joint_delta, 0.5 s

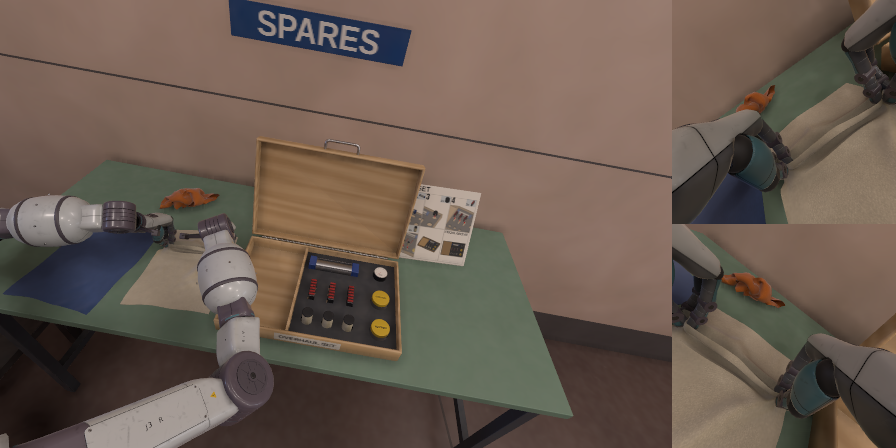R joints 81 18 -64 84 41 -63 25, 817 97 25, 1 1 -100, 83 55 1, 0, tips 21 48 153, 30 63 155, 5 59 152. L joints 65 52 -54 112 26 -83 73, 713 283 22, 0 0 -100, -92 -39 0, 0, tips 19 -59 150, 32 -67 154, 5 -67 153. Torso joints 455. Base. Camera 296 -563 928, 67 31 -67, 52 -84 13

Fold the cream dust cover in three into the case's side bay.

R521509517539517453508501t505539482i498473487m502493496 L523508524536533451489500t507475487i497522490m501511495 B500500500
